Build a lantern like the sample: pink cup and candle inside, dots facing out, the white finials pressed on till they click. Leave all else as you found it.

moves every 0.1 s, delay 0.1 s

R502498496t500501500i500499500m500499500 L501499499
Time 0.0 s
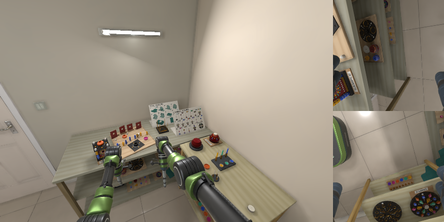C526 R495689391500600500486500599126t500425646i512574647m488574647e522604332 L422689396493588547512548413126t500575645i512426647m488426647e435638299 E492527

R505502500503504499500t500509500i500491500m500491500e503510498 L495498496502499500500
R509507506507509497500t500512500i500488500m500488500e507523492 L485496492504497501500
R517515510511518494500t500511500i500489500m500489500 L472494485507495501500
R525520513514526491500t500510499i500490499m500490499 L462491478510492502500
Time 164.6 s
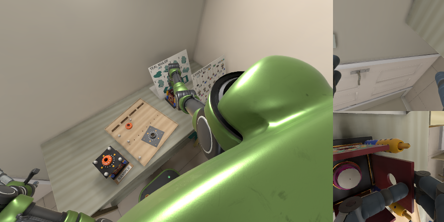C556 R525697422538581454550441437000t500515630i512527648m488527648e525624352 L339649266421547538543588479126t500575645i512426647m488426647e441655217 E460557

R500506499
R500508498
R500508498
R500506499
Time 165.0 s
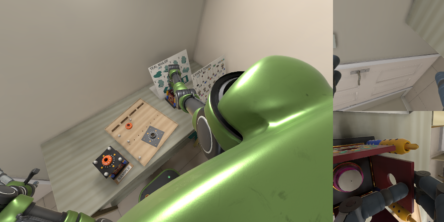C556 R525700422538581454550441437000t500515630i512527648m488527648e525623353 L339649266421547538543588479126t500575645i512426647m488426647e441655217 E460557

hold
hold
hold
hold
Rt500492506i500505500m500505500
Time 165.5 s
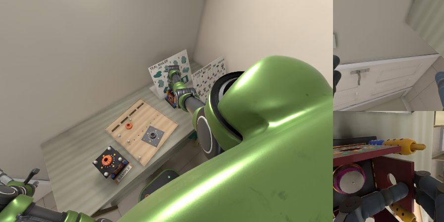C556 R525701422538581454550441437000t500515630i512527648m488527648e525622354 L339649266421547538543588479126t500575645i512426647m488426647e441655217 E460557

hold
Ri500505500m500505500
Rt500492506i500504500m500504500
Ri500503499m500504499
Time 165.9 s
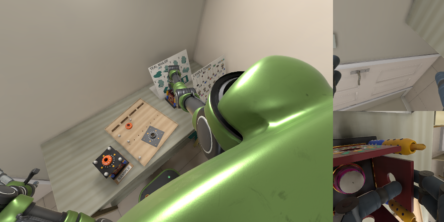C556 R525701422538581454550441437007t500507636i512532648m488531648e525622354 L339649266421547538543588479126t500575645i512426647m488426647e441655217 E460557

Rt500496503
hold
hold
hold
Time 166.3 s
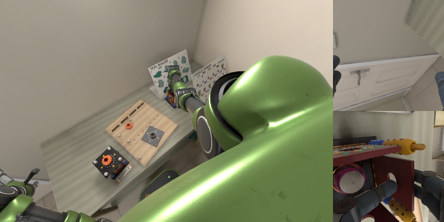C556 R525701422538581454550441437014t500503640i512534647m488535647e525622354 L339649266421547538543588479126t500575645i512426647m488426647e441655217 E460557

hold
hold
hold
R500489498
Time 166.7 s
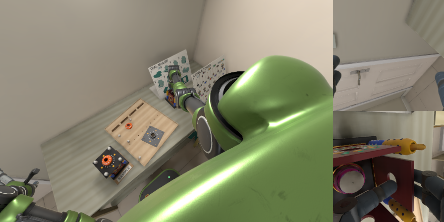C556 R525701422538581454550441437015t500502640i512534647m488535647e525622354 L339649266421547538543588479126t500575645i512426647m488426647e441655217 E460557

R500478498
R499464497501499500500
R497457493501497501500
R489460481503493502500
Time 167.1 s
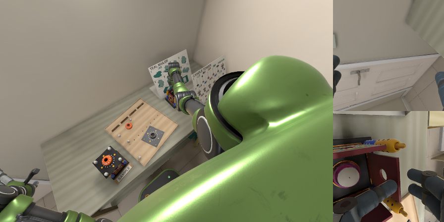C556 R525693422538581455551441437015t500502640i512534647m488535647e525625352 L339649266421547538543588479126t500575645i512426647m488426647e441655217 E460557

R481469467504488504500
R473483454505484506500
R469494447506481507500
R467505445506480508500
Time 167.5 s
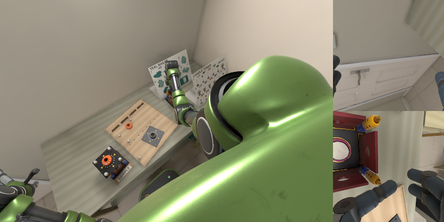C556 R518683411539586466563448442015t500502640i512534647m488535647e524636339 L339649266421547538543588479126t500575645i512426647m488426647e441655217 E460557

R468511445505479509500
R469514447504479509500
R470515448504479510500
R470515450504479510500
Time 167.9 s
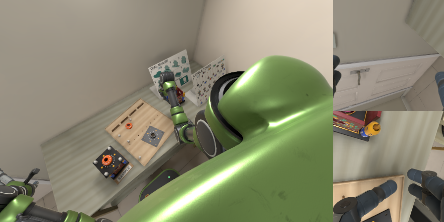C556 R506687393537591482581459457015t500502640i512534647m488535647e525648318 L339649266421547538543588479126t500575645i512426647m488426647e441655217 E460557

R471515450503479511500
R471515450502479511500
R472516450501480511500
R471516450501480511500
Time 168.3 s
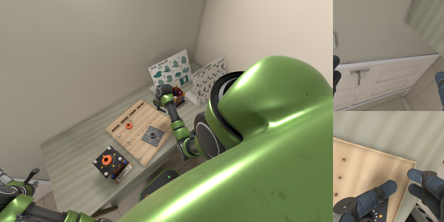C556 R495693376527596495594472479015t500502640i512534647m488535647e528654300 L339649266421547538543588479126t500575645i512426647m488426647e441655217 E460557

R471516450501480511500
R470517449500479511500
R470519449499479511500
R471521451498481511500
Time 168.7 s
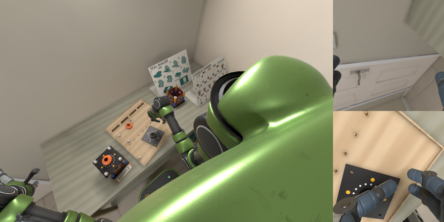C556 R484699359516599501599484503015t500502640i512534647m488535647e534655286 L339649266421547538543588479126t500575645i512426647m488426647e441655217 E460557

R474522456498483510500
R481520466498487508500
R488517477499491505500
R494510489
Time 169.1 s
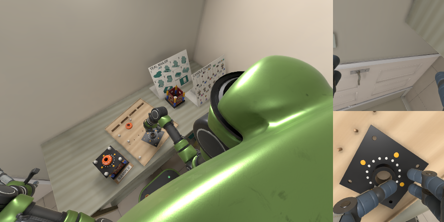C556 R475706344505600501597495523015t500502640i512534647m488535647e539655278 L339649266421547539543588479126t500575645i512426647m488426647e441655218 E460557

R498505496
R500501499
hold
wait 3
R501500500
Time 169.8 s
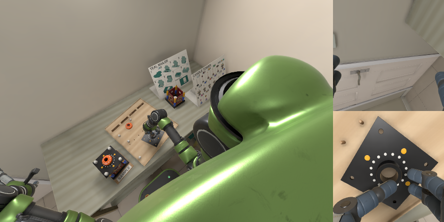C556 R474708343503600501597497526015t500502640i512534647m488535647e540655276 L339649266421547539543588479126t500575645i512426647m488426647e441655217 E460557

hold
R501500500
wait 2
Rt500468506i500495500m500494500
Rt500463506i500499500m500499500
hold
Ri500502499
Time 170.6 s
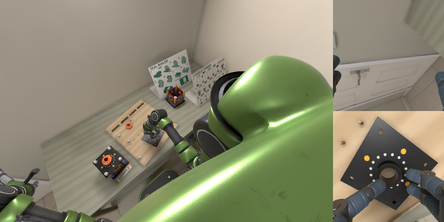C556 R474708343503600501597497525035t500480645i512532647m488532647e540655276 L339649266421547539543588479126t500575645i512426647m488426647e441655217 E460557

hold
hold
R501505500
R501514500499500500500
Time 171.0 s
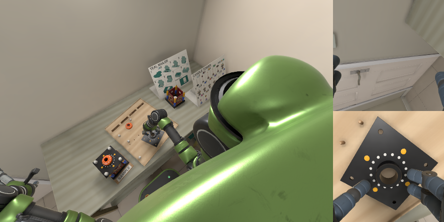C556 R474708343503600501597497525051t500466646i512534646m488534647e540655276 L339649266421547539543588479126t500575645i512426647m488426647e441655217 E460557

R501520500
R500521500
R500516500
hold
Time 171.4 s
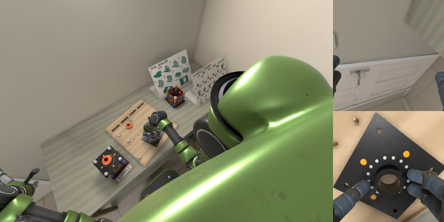C556 R474715343503600500597497526051t500466646i512534646m488534647e539655277 L339649266421547539543588479126t500575645i512426647m488426647e441655217 E460557

hold
R501500499
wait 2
Rt500505500i500495500m500495500
R501500500
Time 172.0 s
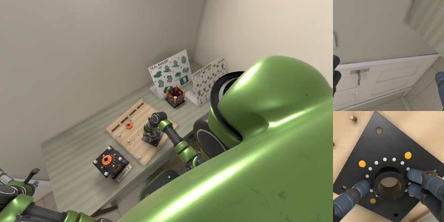C556 R474716343503600500597497525051t500466646i512534646m488534647e539655277 L339649266421547539543588479126t500575645i512426647m488426647e441655217 E460557

R501501500t500505500m500495500
Rt500506500i500495500m500494500
Rt500506500i500495500m500494500
R500498499t500501500m500498500
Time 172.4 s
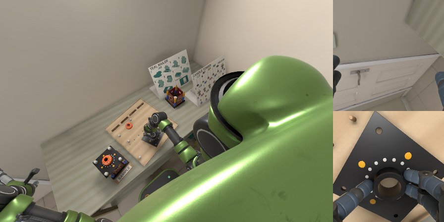C556 R474717343503600500597497526039t500472646i512528646m488528647e539655277 L339649266421547539543588479126t500575645i512426647m488426647e441655217 E460557

R501490499t500504499i500499500m500497499
R502481501t500509497i500495499m500493498
R506470509500502500500t500514496i500492498m500490497
R511463520500503500500t500514495i500490497m500489497
